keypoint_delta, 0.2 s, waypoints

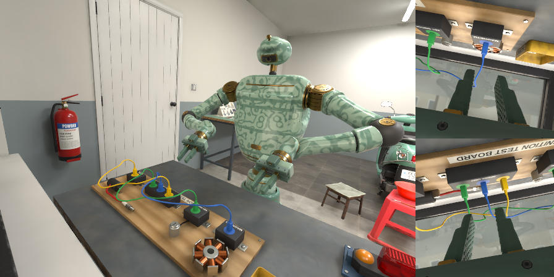R -84 286 765, -45 50 -74, 86 0 -51, 28. L 184 284 546, -64 50 -59, 68 0 -73, 28. Base. Camera 423, 2 24 97, 100 -7 0

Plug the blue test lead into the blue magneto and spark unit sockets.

R503496506497501503505501498 L506496505502501496496501502 B500500500
